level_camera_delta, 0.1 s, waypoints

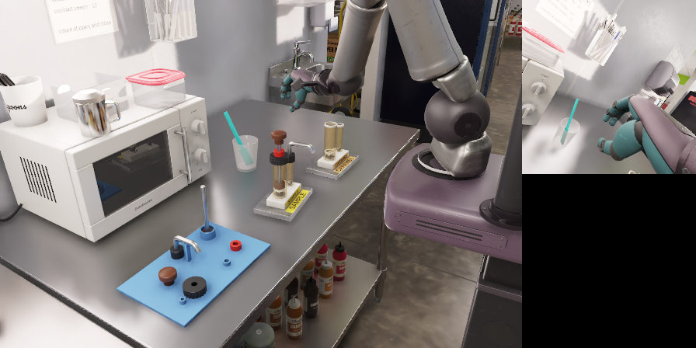R 67 388 1190, -33 82 46, -33 -56 76, 30, tips 15 24 124, 24 69 125, 6 70 125, -10 40 66, -22 39 60. Base. Camera 660, -1 46 89, 100 3 0

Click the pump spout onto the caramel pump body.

R459498465505485501501t500500500i500500500m500500500r500499499l500500500 B500501500
